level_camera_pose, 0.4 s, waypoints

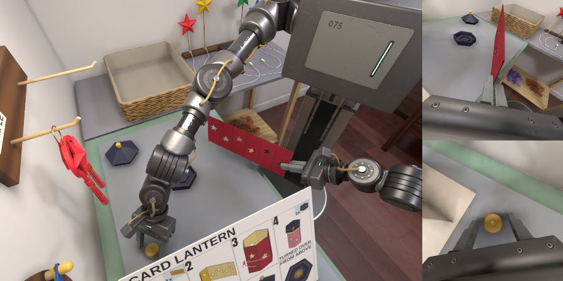R -179 685 184, -18 88 -43, -93 0 37, 62. L 225 580 397, -71 50 50, 57 0 82, 1. Base. Camera 717, -1 76 65, 100 1 0
R455671296482588457407500537062 L556645349429550550557500582001 B500500500

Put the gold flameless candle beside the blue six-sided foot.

R455671296482588456407500537031 L556645349429550550557500582000
